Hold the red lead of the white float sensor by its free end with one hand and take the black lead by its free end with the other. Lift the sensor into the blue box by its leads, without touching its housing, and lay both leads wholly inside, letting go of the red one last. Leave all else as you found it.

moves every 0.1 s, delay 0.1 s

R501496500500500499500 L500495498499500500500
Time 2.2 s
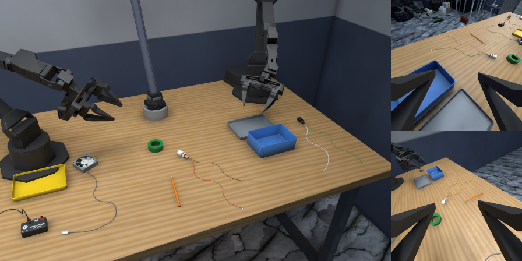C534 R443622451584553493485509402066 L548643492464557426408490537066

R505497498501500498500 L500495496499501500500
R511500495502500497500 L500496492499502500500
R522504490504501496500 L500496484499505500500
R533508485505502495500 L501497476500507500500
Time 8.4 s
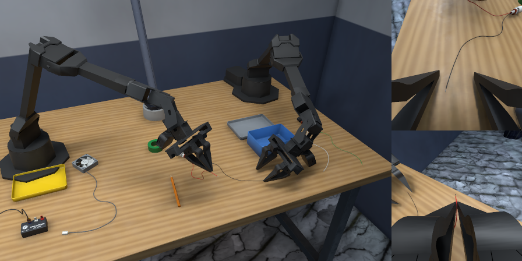C534 R508646415552576461441499419002 L549671441434573484472496596053

hold
hold
hold
hold
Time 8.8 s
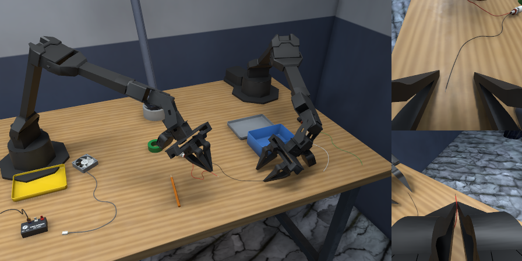C534 R508646415552576461441499419002 L549671441434573484472496596053

L499480493494500499474
L499489491494500498472
L500499492
L500507493495501498500
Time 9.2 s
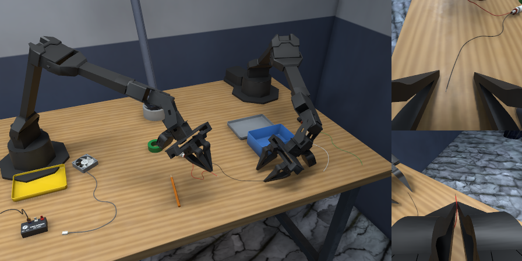C534 R508646415552576461441499419002 L549671440435574483472497596053

L500512495
L499514498498500500468
L499510498499500500500
L499512498499500500477
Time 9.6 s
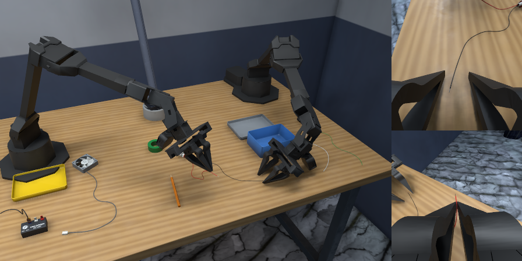C534 R508646415552576461441499419002 L550673439435574481472500596028

L499514498499500499500
L499515499499500499491
R500474501
hold
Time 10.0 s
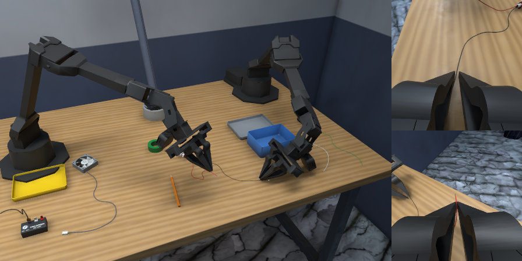C534 R508646415552576461441499419002 L549673439434573481473501596003

hold
hold
hold
L500511499501500498506
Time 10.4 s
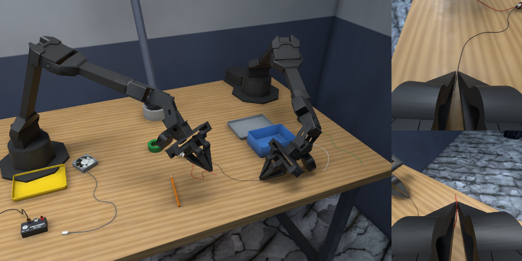C534 R508646415552576461441499419002 L550673439434572480473501596003

L500508499
L500508499501500498500
L499507501501500498497
hold
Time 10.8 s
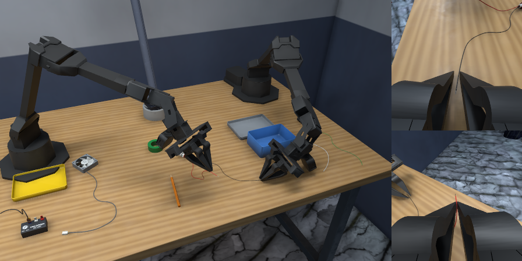C534 R508646415552576461441499419002 L550673438434573480472501596009

hold
hold
hold
hold
L499499500500500498506
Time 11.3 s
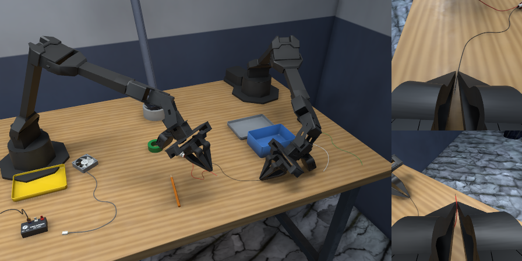C534 R508646415552576461441499419002 L550673439434573480472501596003

L499492500
L498490501
hold
hold
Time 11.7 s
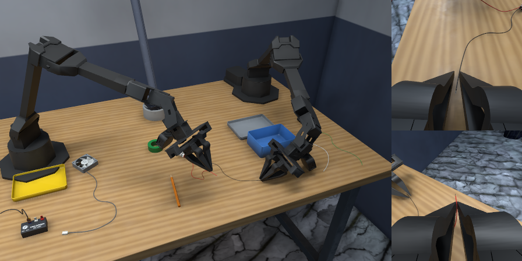C534 R508645415552576461441499419002 L550673438435573480470500595008

hold
hold
L498490501499503499503
L498490501499503499503
L497490501499502499496
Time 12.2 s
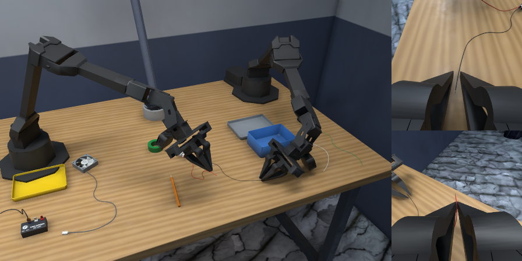C534 R508645415552576461441499419002 L550673439435574481471500596010

hold
hold
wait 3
L497490498498501499495
hold
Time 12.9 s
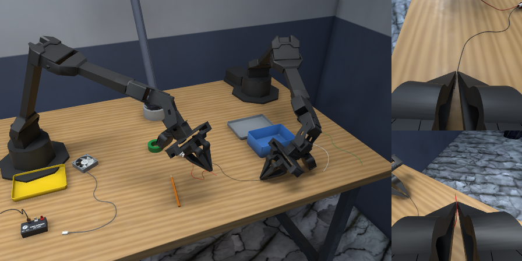C534 R508645415552576461441499419002 L550673439435574481472499596003

hold
hold
hold
hold
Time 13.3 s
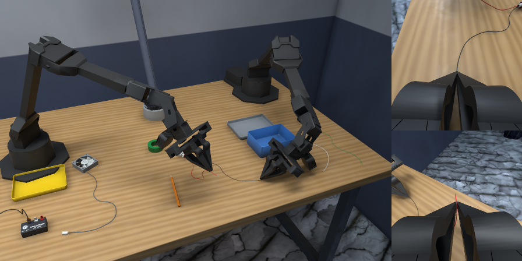C534 R508645415552576461441499419002 L550673439435574482472499596000

hold
hold
hold
L497490498498501500510
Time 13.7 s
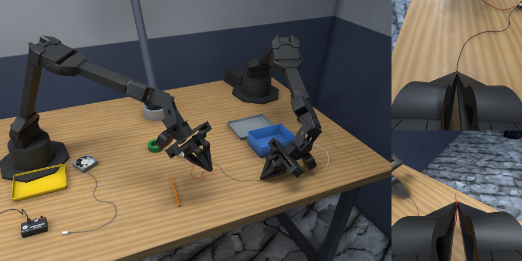C534 R508645415552576461441499419002 L550673439435574482472499596000

L497490498498501500506
hold
hold
hold
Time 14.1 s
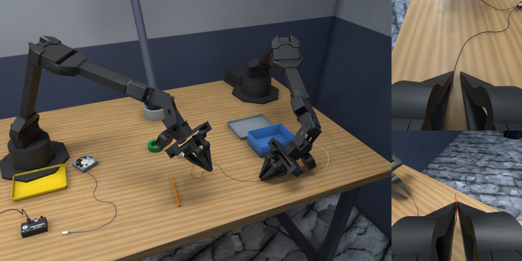C534 R507645415552576461441499419002 L550673439435574482472499596010

hold
hold
hold
hold
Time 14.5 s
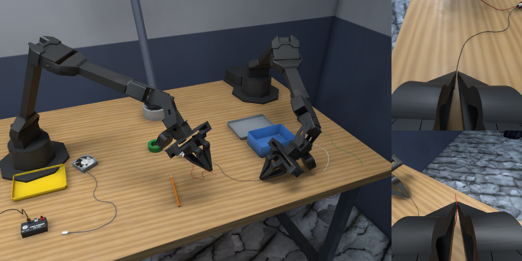C534 R507645415552576461441499419002 L550673439435574482472499596002

hold
hold
hold
hold
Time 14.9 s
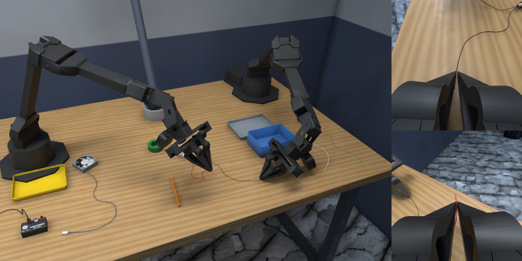C534 R507645415552576461441499419002 L550673439435574482472499596002

hold
L498490498498500500511
hold
hold
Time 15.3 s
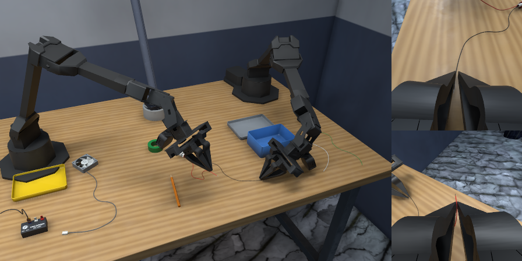C534 R507645415552576461441499419002 L549673439435574482472499596012

L499490497
hold
hold
hold
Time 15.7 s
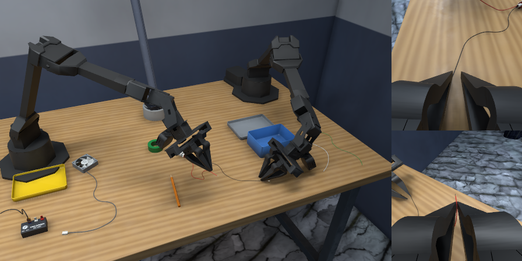C534 R507645415552576461441499419002 L549673439435574482472499596013

hold
hold
L500485497498501496500
L500480497500502492503
